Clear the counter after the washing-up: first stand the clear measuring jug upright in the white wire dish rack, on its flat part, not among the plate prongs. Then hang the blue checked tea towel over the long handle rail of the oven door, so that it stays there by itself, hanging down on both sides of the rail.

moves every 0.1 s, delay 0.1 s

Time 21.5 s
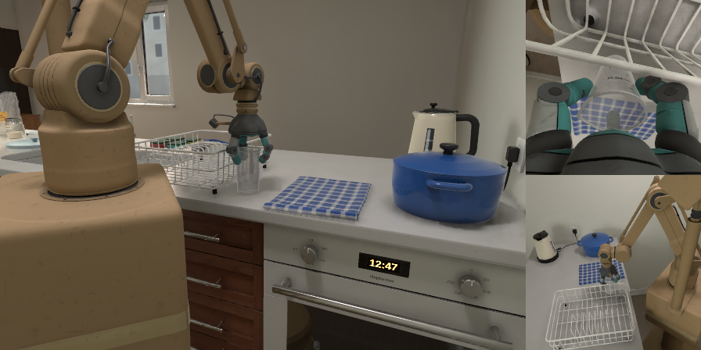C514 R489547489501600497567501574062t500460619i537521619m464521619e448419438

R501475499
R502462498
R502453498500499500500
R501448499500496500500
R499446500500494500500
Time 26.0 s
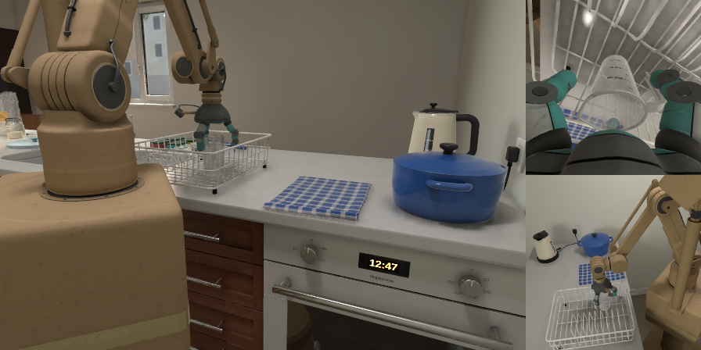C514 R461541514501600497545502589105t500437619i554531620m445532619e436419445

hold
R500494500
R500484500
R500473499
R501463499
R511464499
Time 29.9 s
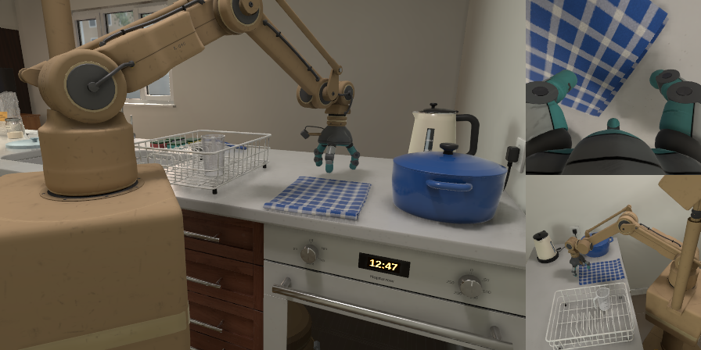C514 R555559515498600495540505592101t500439619i553531620m447531619e484458456

R499520500t500505500i496497500m505497500
R500513500t500505500i496497500m505497500
R499507498t500505500i496497500m505497500
R499504497t500505500i495497500
R499503496t500505500
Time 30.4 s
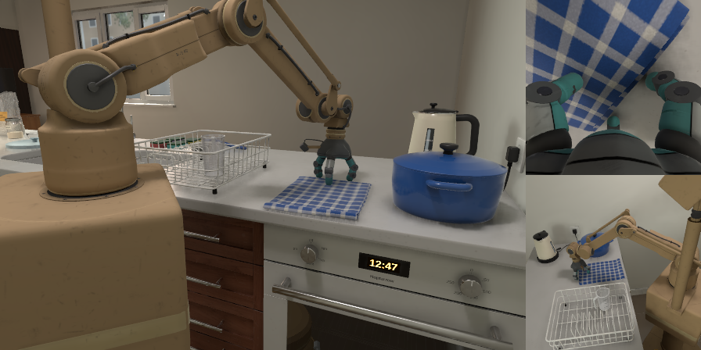C514 R555568515498600496539505592090t500446619i549528619m452528619e486463458

R498503496t500505500
R498503496t500505500i495497500m505497500
R499503496t500505500
R499503496t500505500i495497500
R499503496t500505500m505497501
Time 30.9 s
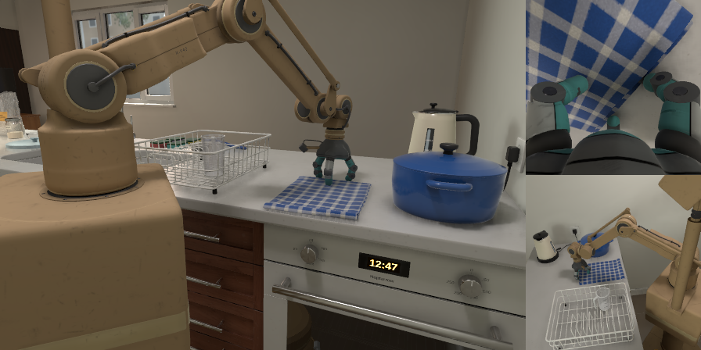C514 R554568514498600496539504592082t500453620i546527619m453527619e485462457

R499503496t500505500
R499503496t500505500i496498501
R499503495t500505500i496498500
R499503495t500505500i496498500
R499503496t500505500i496498500m504497500
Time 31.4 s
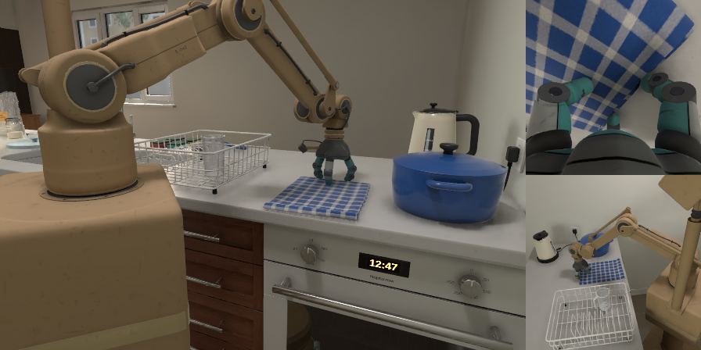C514 R554568512499600496538504592074t500459620i543525619m455526620e485461457

R499503496t500505500i496498500
R499503496t500505500i496498500
R499503496t500505500i496498500m504497500
R499503496t500505500i496498500
R499503496t500506500i496498500m504498500
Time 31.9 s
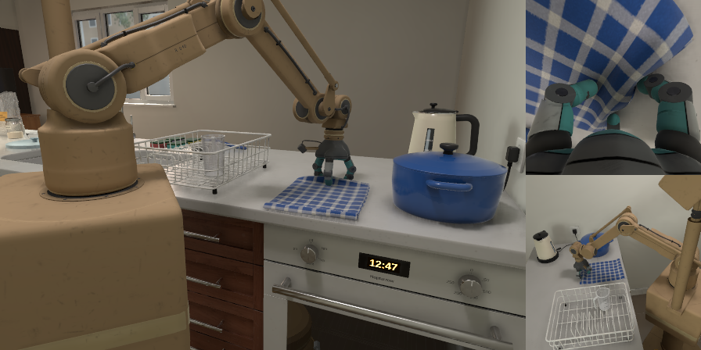C514 R553568511498600496539505592065t500466620i539523619m457525619e485460456

R499503496t500506500i496498500m504498500
R499503496t500506500i496498500m504498500
R499503496t500506499i496498500m504498500
R499503497t500506499i496498500m504498500
R499503497t500505500i496498500m504498500
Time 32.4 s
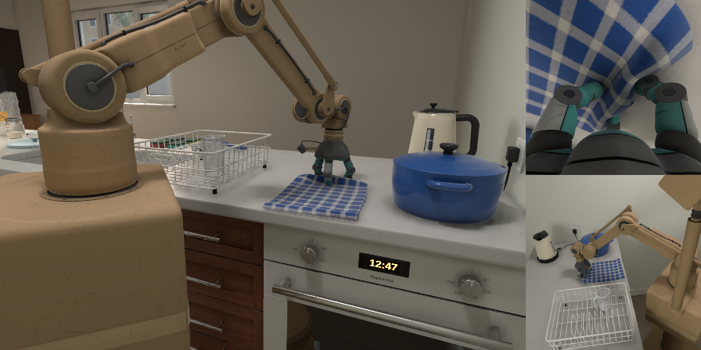C514 R552568509498600495539505592054t500473620i535520619m460523619e485459455

R499503497t500504500i496498500
R499503497t500505500i496498500m504498500
R499503497t500505500i496498500m504498500
R499503497t500502500i496498500
R499503497t500498500i496498500m504498500
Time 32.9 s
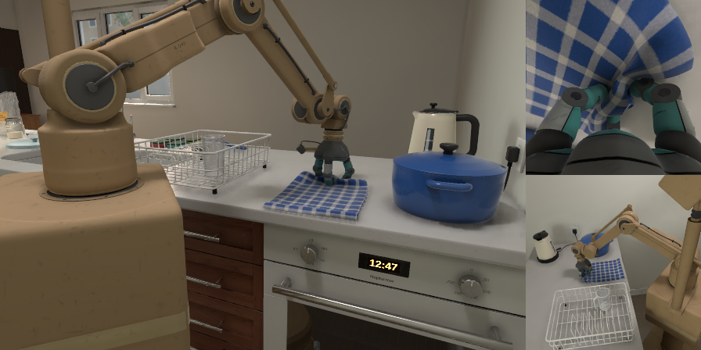C514 R552568507498600495539506592044t500480619i530518619m463521619e485458455

R499502497i496498500
R499501497i496498500m504498500
R499501496i496498500
R499500497i496498500m504498500
R499499498i496497500m504498500
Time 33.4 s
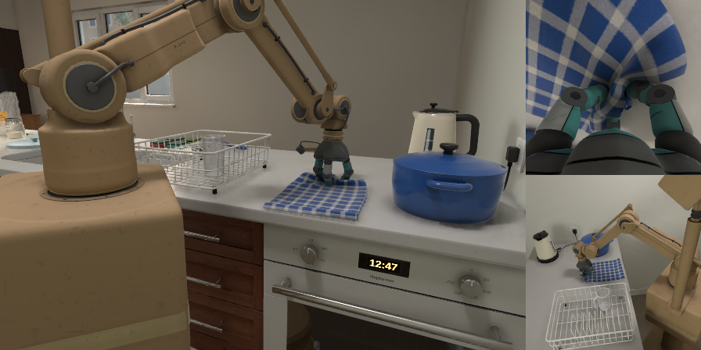C514 R551568506498600495539505592039t500479619i526515620m467519619e484457454

Ri495497500
R500499499m504498500
Ri495497499m504498500
Ri494496501m504498500
Ri493496502m504498500
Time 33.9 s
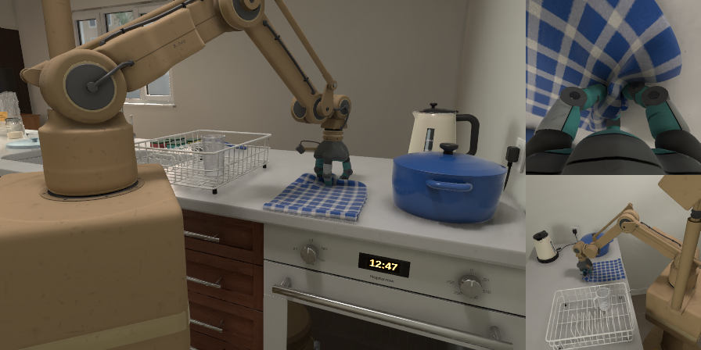C514 R551567505498600495539505592033t500478619i522513620m471517620e484456454

Ri493496502m504497500
Ri493496500m504497500
Rm505497500
Ri496497498m505497500
Rm505497500
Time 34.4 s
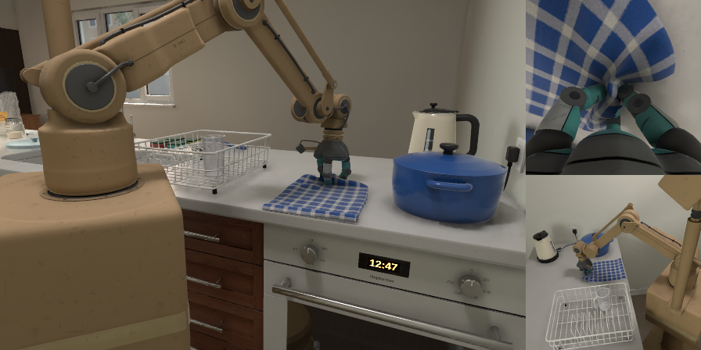C514 R551567505497600495539505592024t500478619i515509623m476514620e484456454

Rm505497499
Ri498499499m507496502
hold
Rm507496501
Rm506497499
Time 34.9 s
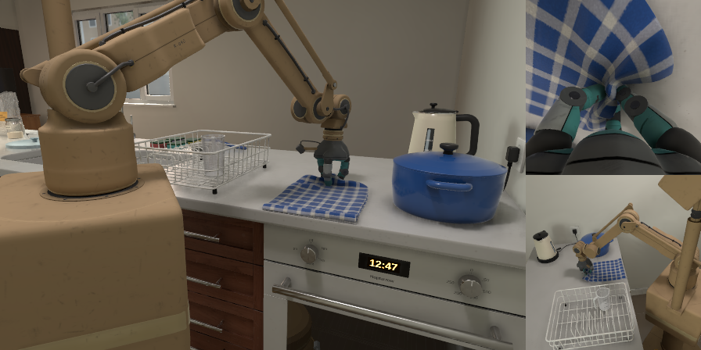C514 R551567505498600495539505592017t500478619i512507621m482510622e484456454

Ri503501501
Rm504498498
hold
R497499495
R494497490
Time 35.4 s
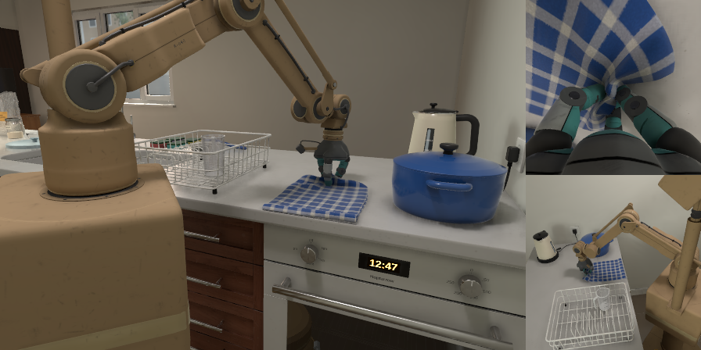C514 R551567505498600495539505592014t500478620i512507621m486508622e484456454

R492496483
R491496478501501500500
R491497476t500505498i493496496m506497497
R492498475t500511493i484491488m515492489
R496499474500500499500t500516489i477487479m523487480
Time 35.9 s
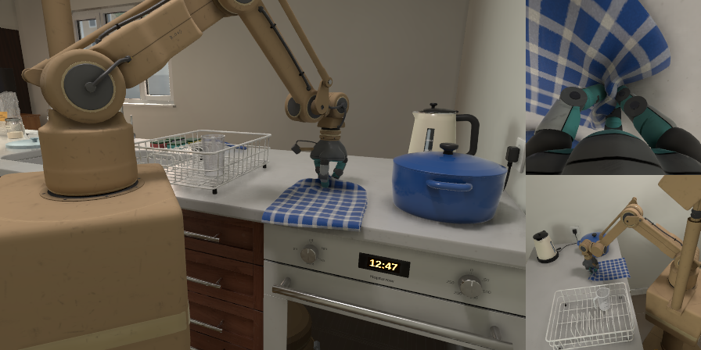C514 R547566494498600496540504592010t500479619i511506621m488507621e483449449

R500499473t500516489i477487478m523487479
R504498473501501500500
R508498473
R510499473t500515490i477486476m524486477
R511499474500500500500t500517490
